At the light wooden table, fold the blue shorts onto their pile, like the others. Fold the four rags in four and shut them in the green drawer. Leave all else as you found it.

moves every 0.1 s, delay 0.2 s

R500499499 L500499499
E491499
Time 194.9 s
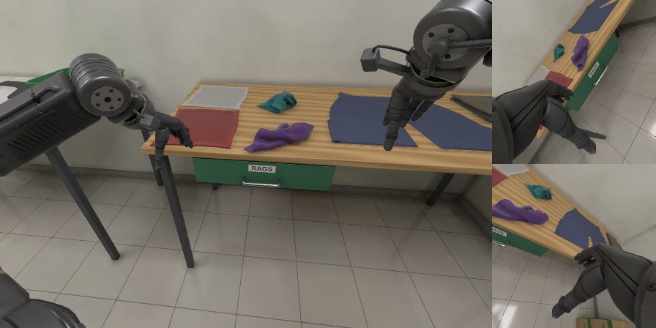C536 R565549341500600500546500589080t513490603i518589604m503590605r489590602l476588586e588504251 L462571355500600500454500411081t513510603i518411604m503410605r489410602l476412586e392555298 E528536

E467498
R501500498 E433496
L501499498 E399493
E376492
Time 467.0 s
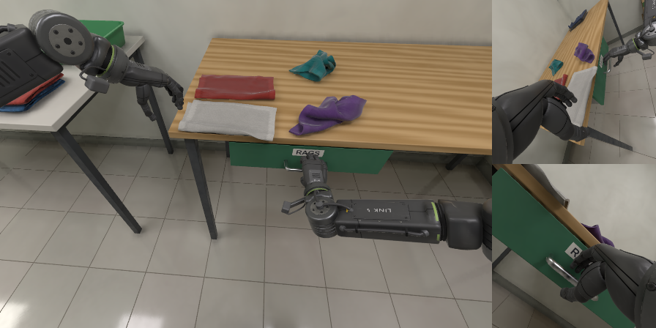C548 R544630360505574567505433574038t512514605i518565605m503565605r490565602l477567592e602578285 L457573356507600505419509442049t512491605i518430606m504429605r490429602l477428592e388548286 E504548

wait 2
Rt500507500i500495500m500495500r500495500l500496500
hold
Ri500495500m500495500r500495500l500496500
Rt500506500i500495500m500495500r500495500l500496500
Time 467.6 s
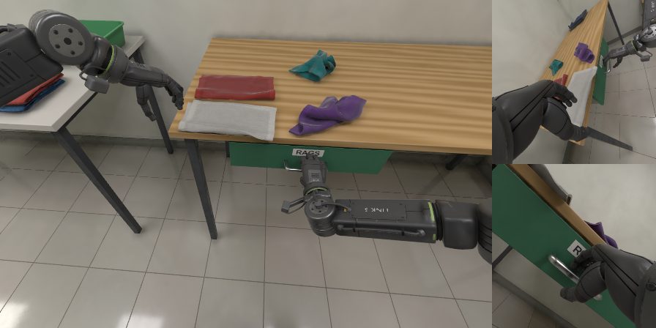C548 R544631361505574567505433574032t512517605i518562605m503562605r490562602l477565592e602579286 L457573356507600505419509442049t512491605i518430606m504429605r490429602l477428592e388548286 E504548

Rt500505500i500495500m500495500r500495500l500496500
Rt500505500i500495500m500495500r500495500l500496500
Rt500505500i500495500m500495500r500495500l500495500
Rt500505500i500495500m500495500r500495500l500495500
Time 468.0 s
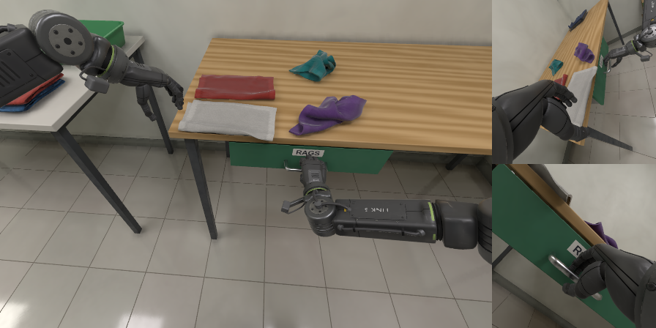C548 R544631361505574567505433574019t512524605i518556605m503556605r490556602l477560592e602579286 L457573356507600505419509442049t512491605i518430606m504429605r490429602l477428592e388548286 E504548

Rt500505500i500495500m500494500r500495500l500494500
Rt500505500i500495500m500494500r500495500l500494500
Rt500506500i500495500m500494500r500495500l500494500
Rt500506500i500495500m500494500r500495500l500494500
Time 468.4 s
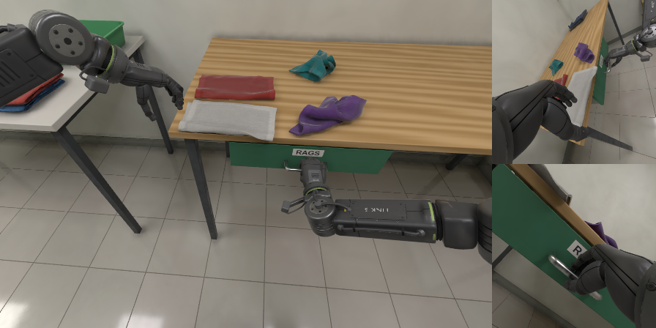C548 R544631361505574567505433574007t513530605i518550605m503550606r490550602l477554592e602579286 L457573356507600505419509442049t512491605i518430606m504429605r490429602l477428592e388548286 E504548

Rt500501500i500494500m500495500r500499500l500494500
Rt501509497i500495499m500498499r500498499l500498499
Rt503526488i499488494m500495496r501496498l501497499
Rt506538477i498481489m501492494r501495498l501496499
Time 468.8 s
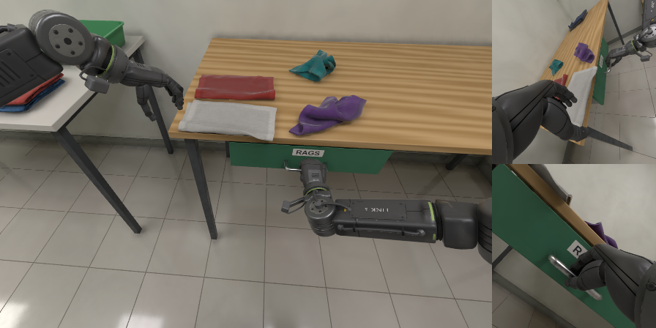C548 R544631361505574567505433574001t512531606i518546606m503544606r489547603l476548593e602578286 L457573356507600505419509442049t512491605i518430606m504429605r490429602l477428592e388548286 E504548

Rt506540473i498480488m501491494r501494498l501496499
Rt506538474l501495498
Rt506536475i498482490m500493496l502493498
Rt506536476m499493497r500495498l502494498
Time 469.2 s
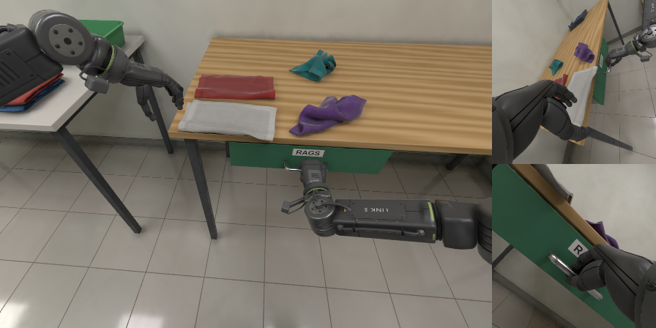C548 R544631361505575566505433574000t513536604i518543604m505542603r490545602l476550593e602579285 L457574356507600505419508442049t512491605i518430606m504429605r490429602l477428592e388548285 E504548

hold
hold
R500496494
R500496490
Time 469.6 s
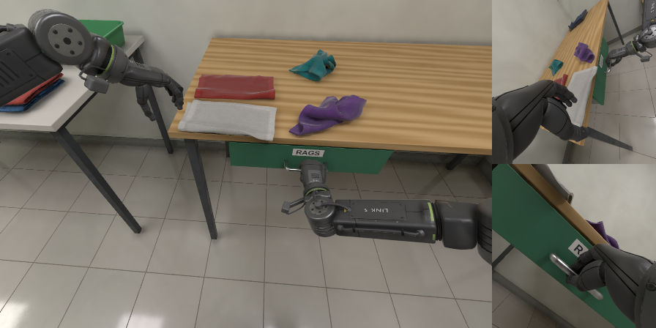C548 R544631361505574567505433574000t513536604i518543604m504541604r489545602l477550592e602579285 L457573356507600505419508442049t512491605i518430606m504429605r490429602l477428592e388548285 E504548

R499497485
R499496480
R499496478e506507491
R499496478e506509489
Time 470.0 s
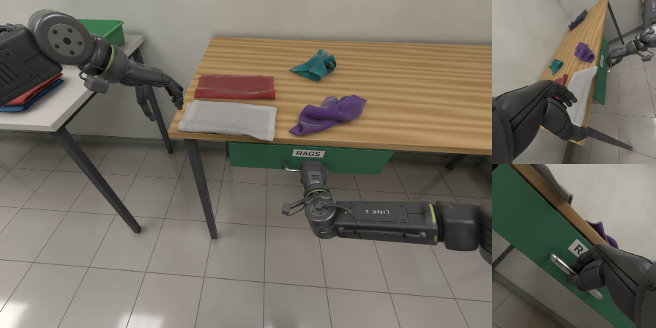C548 R544631358505574567505433574000t513536604i518544604m503541604r489545602l477550592e603579284 L457574356507600505419508442049t512491605i518430606m504429605r490429602l477428592e388548285 E504548

R499496480m501495497r501494497e506509489
R499496483e505508490
R500496487
hold
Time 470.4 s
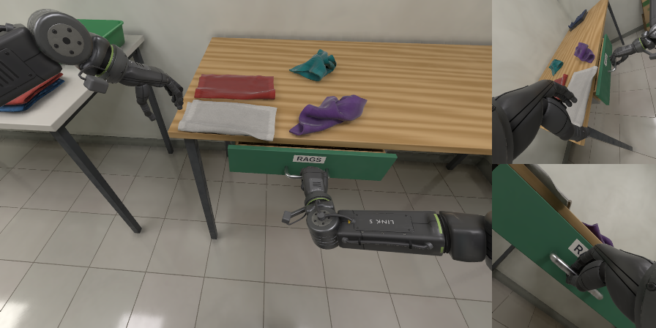C548 R544632352504575566505433574000t513536604i518544604m504541604r489545602l477550592e605582280 L457574356507600505419508442049t512491605i518430606m504429605r490429602l477428592e388548285 E504548

hold
hold
R499498489e501506495
R498499482e503513488
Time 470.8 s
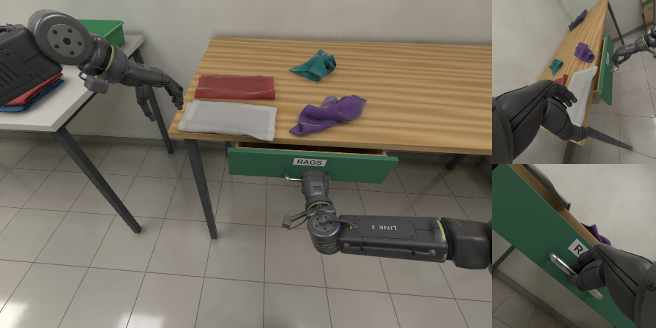C548 R544632351504574567505433574000t513536604i518544604m505541604r489545602l477550592e605583279 L457574356507600505419508442049t512491605i518430606m504429605r490429602l477428592e388548285 E504548

R498499473t505535477e505517482
R497499469e506518479
R497499465e506519476
R497499462e506521472
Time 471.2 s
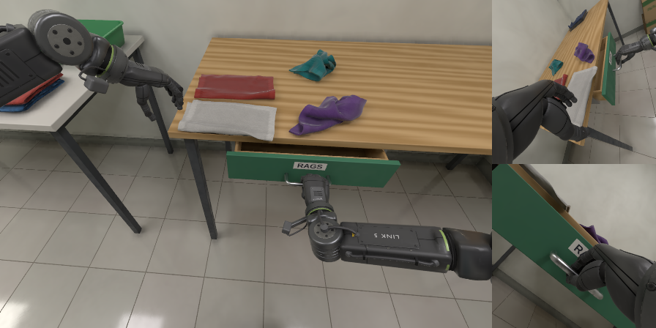C548 R543632345505574567505433574000t513537604i518544604m505541604r489545602l477551592e607587275 L457574356507600505419509442049t512491605i518430606m504429605r490429602l477428592e388548285 E504548

R497499459e506522469
R497499457e505522467
R497499456e504521466
R497499456e503521464
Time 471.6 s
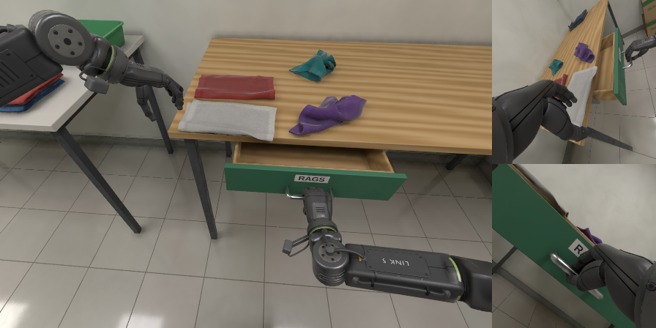C548 R542632333505574567505433574000t513537604i518544604m505542604r489545602l477551592e609594265 L457574356507600505419508442049t512491605i518430606m504429605r490429602l477428592e388548285 E504548

R497499457r501493497l503493498e501520462
R498499459e500518462
R498499461e499515464
R498499464e499512467
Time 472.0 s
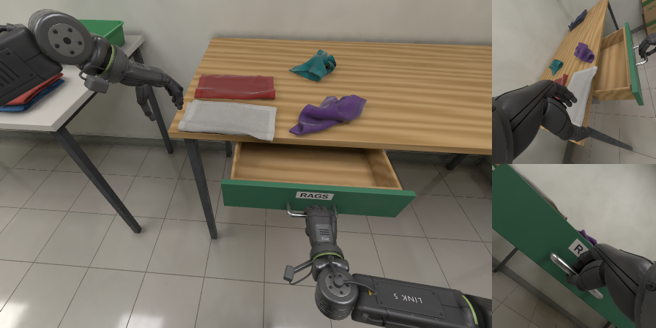C548 R541632320505574567504433574000t513537603i518544604m505542604r489545602l477551592e610600252 L457573356507600505419509442049t512491605i518430606m504429605r490429602l477428592e388548285 E504548

R498499468e499509472
R499498473e499507477
R499498481e499504485
Rt505534478m499495497r502492496l502493498
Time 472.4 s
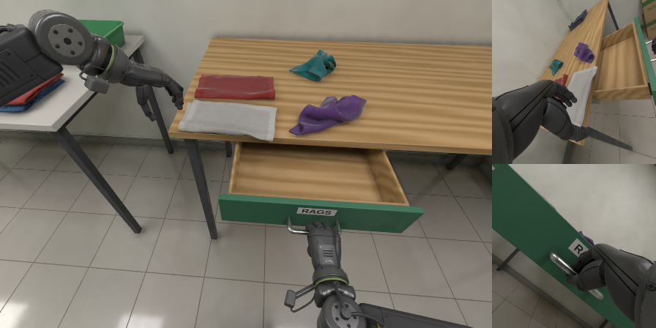C548 R540632310504574567505433574000t513537603i518544604m505542604r489545602l478551592e610604242 L457574356507600505419509442049t512491605i518430606m504429605r490429602l477428592e388548286 E504548

hold
hold
R500498491
R500498487m500496498r500493496l501493498
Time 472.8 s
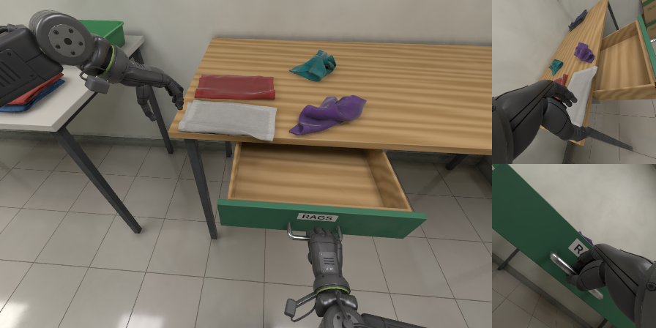C548 R540632308505574567504433574000t513537603i518544604m503541604r490545602l478551592e610604241 L457574356507600505419508442049t512491605i518430606m504429605r490429602l477428592e388548285 E504548

R500498482e499503486
R500498480e498504482
R499498477e498505478
R499498476e497504475
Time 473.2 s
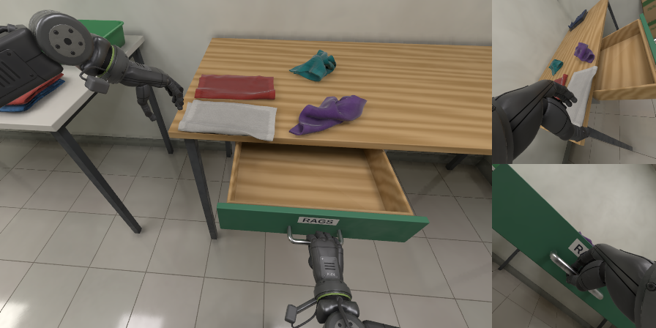C548 R540632304504574567504433574000t513537603i518544604m503541604r489545602l477551592e610605237 L457574356507600505419508442049t512491605i518430606m504429605r490429602l477428592e388548285 E504548

R499498475t504533479m501497498e497504473
R499498475e496503472
R500498475e497501475
R500498477e497500478
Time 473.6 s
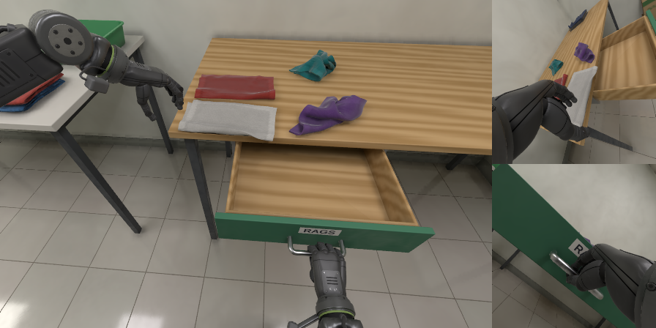C548 R539632297504574567504433574000t513537603i518544604m503542604r489545602l477551592e609606229 L457574356507600505419509442049t512491605i518430606m504429605r490429602l477428592e388548286 E504548

R500498480e498500481
R500498483e498500484
R500498487e498500488
Re499500493
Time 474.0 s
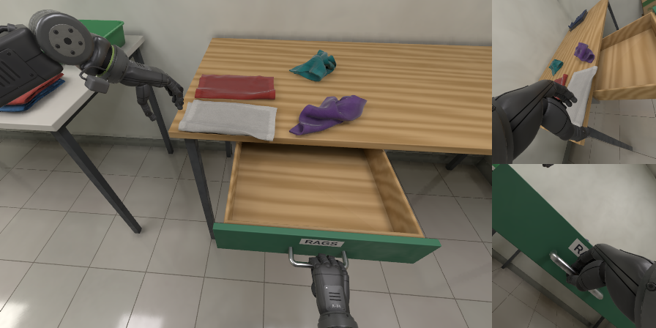C548 R539632292504574567504433574000t513537603i518544604m503542604r489545602l477551592e609606222 L457574356507600505419509442049t512491605i518430606m504429605r490429602l477428592e388548286 E504548

hold
hold
Rt503526486i499486493m500497499r501494497l501495499
Rt501509496i499495498m500499499r501498499l500498499
Rt500499500i501500500m500501500r500501500l500501500e498500494
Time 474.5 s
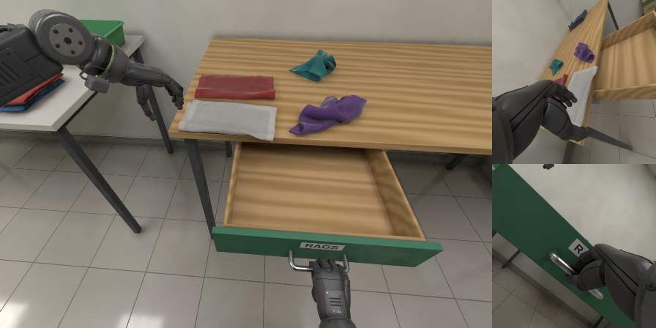C548 R539632291504574567504433574000t513537603i517544604m503542604r489545602l477551592e609606221 L457573356507600505419509442049t512491605i518430606m504429605r490429602l477428592e388548286 E504548

Rt500499500i502501500m500501500r500501500l500501500
R501499496t500499500i501501500m500502500r500501500l500502500
Rt500498499i500501499m500502499r500501499l500502500
Rt500494500i500504500m500507500r500505500l501503500
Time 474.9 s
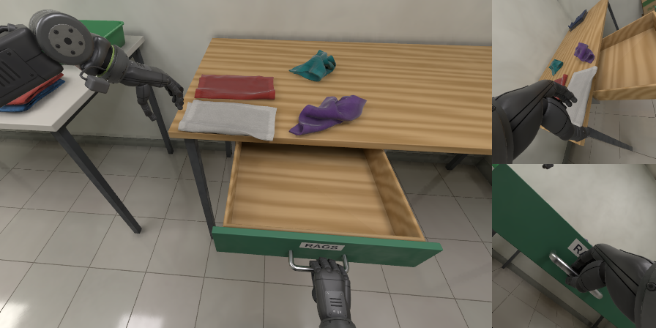C548 R539632291504574567505433574000t513534604i518548605m503544605r489548603l477553592e608606220 L457574356507600505419509442049t512491605i518430606m504429605r490429602l477428592e388548286 E504548

Rt500486500i500512500m500514500r500511500l500508500
Rt500483501i500520500m501520500r500515499l500510500
Rt500485501i500514500m500515500r501511499l500510500
Ri500506500m500507500r501507500l499506499
